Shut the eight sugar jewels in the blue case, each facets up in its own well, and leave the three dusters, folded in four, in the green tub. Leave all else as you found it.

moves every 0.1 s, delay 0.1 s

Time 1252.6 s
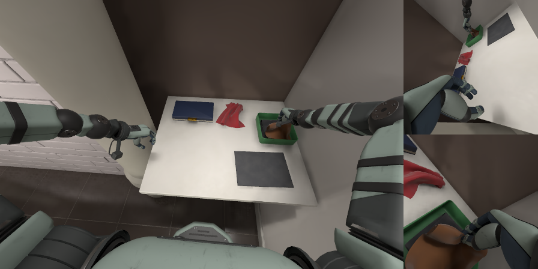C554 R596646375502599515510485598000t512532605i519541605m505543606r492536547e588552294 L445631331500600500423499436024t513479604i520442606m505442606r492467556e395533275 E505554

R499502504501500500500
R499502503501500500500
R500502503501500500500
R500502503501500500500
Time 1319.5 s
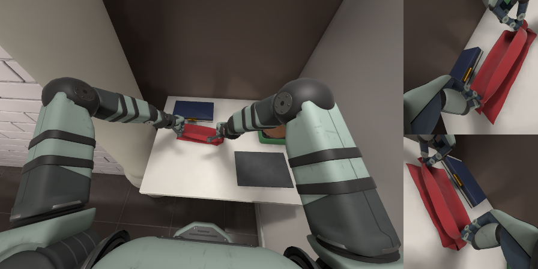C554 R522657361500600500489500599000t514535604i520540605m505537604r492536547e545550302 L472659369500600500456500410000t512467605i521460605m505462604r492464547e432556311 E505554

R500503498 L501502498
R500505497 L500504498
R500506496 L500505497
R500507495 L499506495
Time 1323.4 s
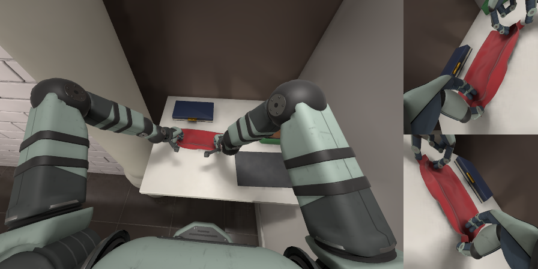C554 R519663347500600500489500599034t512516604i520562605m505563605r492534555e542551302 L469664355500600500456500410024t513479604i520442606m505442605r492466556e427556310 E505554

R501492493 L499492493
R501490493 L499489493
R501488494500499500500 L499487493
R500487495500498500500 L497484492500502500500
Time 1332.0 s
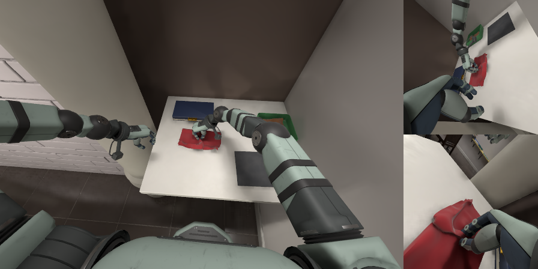C554 R496665364500600500401500515003t512525605i521540605m506542606r492534555e544584306 L445631331500600500423500436024t513479604i520442606m505442605r492466556e398531277 E505554

Rt504529489i496490495m498490493r500500497
Rt506537482i495485492m498486490
Rt506534483i495487493r500500498
Rt506535482r500500498
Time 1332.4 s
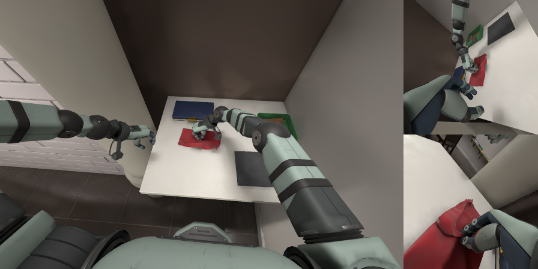C554 R496665364501600500401500515000t510529605i520539604m506543605r492534553e544583306 L445631331500600500423500436024t513479604i520442606m505442605r492466556e398531277 E505554

Ri495486493m498484491r500500498
Rr500500498
Rm498484490r500500498
Rr500500498
Rr500501498
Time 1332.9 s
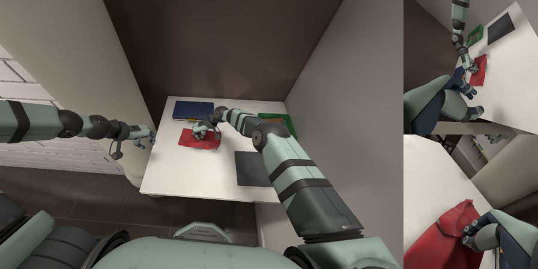C554 R496665364501600500401500515000t510529605i520539604m506543606r492534549e544583306 L445631331500600500423500436024t513479604i520442606m505442605r492466556e398531277 E505554

Rm498484490
Rr500501499
hold
Rt507535482r500501499
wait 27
R501499498
hold
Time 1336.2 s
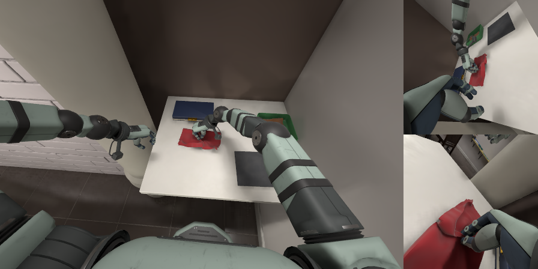C554 R496665364501600500401501515000t510529605i520539604m505543606r492536547e544583306 L445631331500600500423500436024t513479604i520442606m505442605r492466556e398531277 E505554

R501497498
R501493497
R501490497
R501487498
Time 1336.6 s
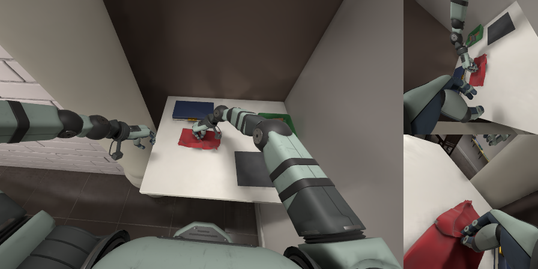C554 R496663364501600500401501515000t510529605i520539604m505543606r492536547e544581305 L445631331500600500423500436024t513479604i520442606m505442605r492466556e398531276 E505554

R501486498
R502485498
R502484497
R501482496
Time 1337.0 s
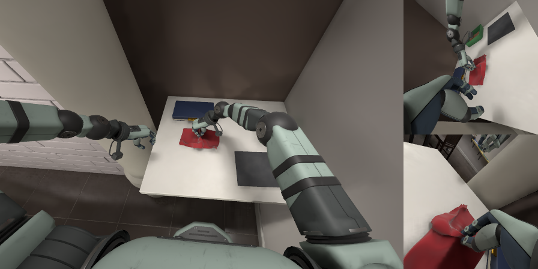C554 R497657363501600500401501515000t510529605i520539604m505543606r492536547e544575306 L445631331500600500423500436024t513479604i520442606m505442605r492466556e398531276 E505554

R501481496
R501480495
R502479495
R502479495
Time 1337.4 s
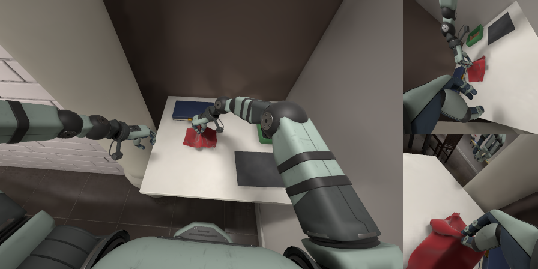C554 R497649362501600500401501515000t510529605i520539604m505543606r492536547e545567306 L445631331500600500423500436024t513479604i520442606m505442605r492466556e398531276 E505554

R501480496
R501480496
R501480495
R501480495
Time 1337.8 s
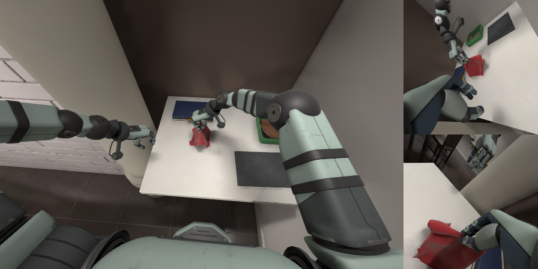C554 R497641361501600500401501515000t510529605i520539604m505543606r492536547e545558304 L445631331500600500423500436024t513479604i520442606m505442605r492466556e398531276 E505554

R502482496
R502485496499499501500
R501489497
R502492498500500500500
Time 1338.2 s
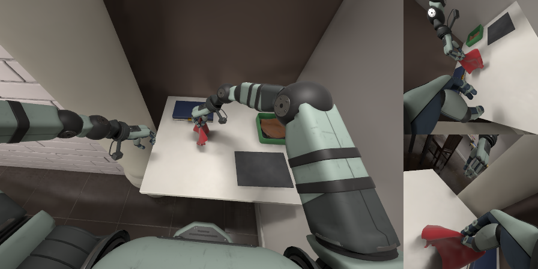C554 R497634360500600499401500514000t510529605i520539604m505543606r492536547e546552303 L445631331500600500423500436024t513479604i520442606m505442605r492466556e398531276 E505554

hold
hold
hold
R501499499
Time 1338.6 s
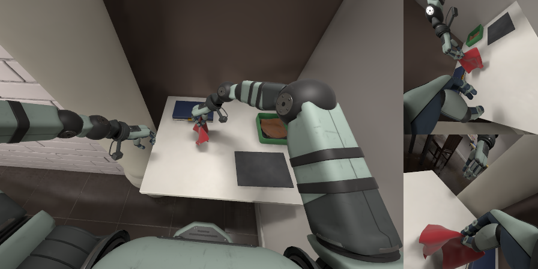C554 R497632360500600499401500514000t510529605i520539604m505543606r492536547e546551302 L445631331500600500423500436024t513479604i520442606m505442605r492466556e398531276 E505554

hold
hold
hold
hold
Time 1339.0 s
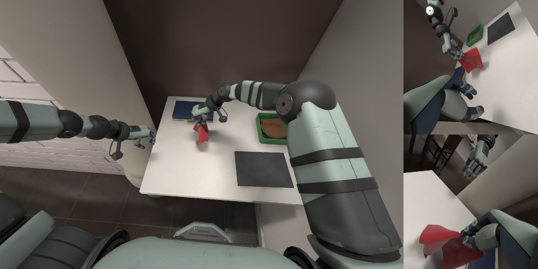C554 R497632360500600499401500514000t510529605i520539604m505543606r492536547e546551302 L445631331500600500423500436024t513479604i520442606m505442605r492466556e398531276 E505554

hold
hold
hold
hold
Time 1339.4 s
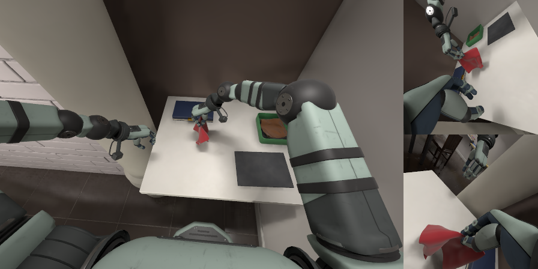C554 R497632360500600499401500514000t510529605i520539604m505543606r492536547e546551302 L445631331500600500423500436024t513479604i520442606m505442605r492466556e398531276 E505554

R504499497500502500500
R507499495500505500500
R511498492500507500500
R513498490500509500500 L501499498
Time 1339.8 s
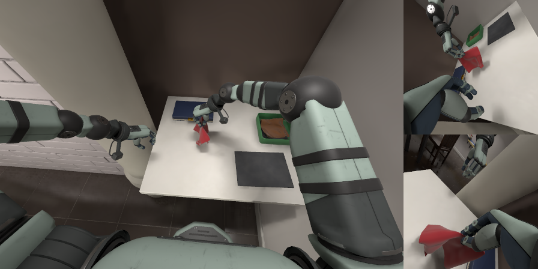C554 R499632359500600499402500519000t510529605i520539604m505543606r492536547e547549302 L445631331500600500423500436024t513479604i520442606m505442605r492466556e398531276 E505554

R516498489500512500500
R519498487500514500500
R521498486500515500500
R521498487500514500500
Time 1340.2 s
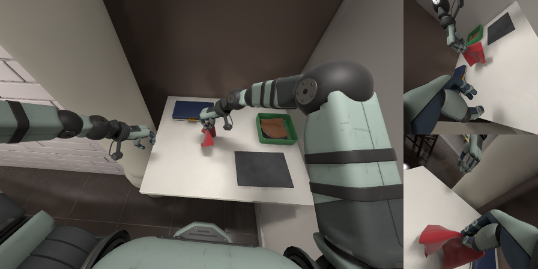C554 R506632354500600499407500538000t510529605i520539604m505543606r492536547e549540298 L445631331500600500423500436024t513479604i520442606m505442605r492466556e398531276 E505554

R520498487500514500500
R521499487500515499500
R520499487500515499500
R520498487500514500500
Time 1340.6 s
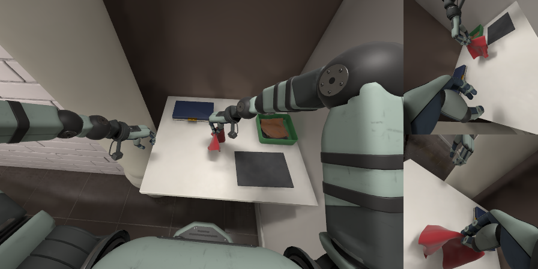C554 R515631349500600500418500557000t510530605i520539604m505543606r492536547e552532294 L445631331500600500423500436024t513479604i520442606m505442605r492466556e398531276 E505554

R520498487500514500500
R521498487500515500500
R521498487500515500500
R521499487500515500500
